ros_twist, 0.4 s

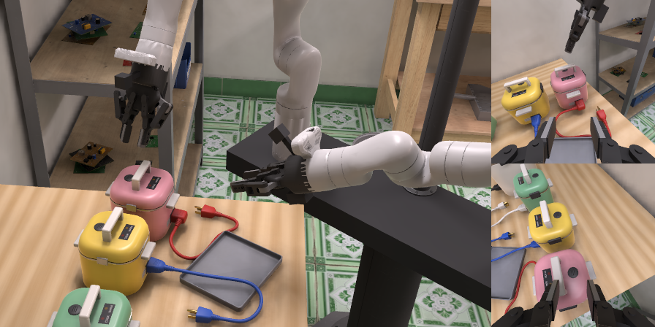R 534 -400 208, 53 18 -83, 20 -98 -8, 35. L 484 -140 193, 23 -85 -47, -97 -17 -16, 44. Camera 1289 468 979, -64 -49 -59, -63 77 4

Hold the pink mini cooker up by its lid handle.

right_twist: {linear: {x: 0.021, y: 0.032, z: -0.014}, angular: {x: -0.04, y: -0.10, z: 0.20}}
right_gripper: {position: 0.035}
left_twist: {linear: {x: -0.011, y: -0.043, z: -0.018}, angular: {x: -0.23, y: 0.05, z: 0.17}}
left_gripper: {position: 0.044}
